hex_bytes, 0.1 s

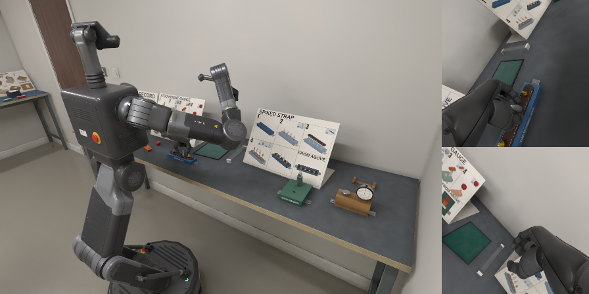R 4 397 1201, -1 100 0, 36 0 93, 24, tips 15 27 124, 24 66 125, 7 66 125, -10 40 66, -21 39 59. L -258 657 1236, 0 100 0, -96 0 -29, 22, tips 15 -28 125, 24 -65 126, 6 -65 125, -10 -39 63, -22 -40 56. Base. Camera 699, -3 45 89, 100 7 0

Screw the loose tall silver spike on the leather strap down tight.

800800800800800800C0C8008008008008008008008008008008008008008008008057FE7FF8038005D6C368008008008008008008008008008008008007FE80180F800800800
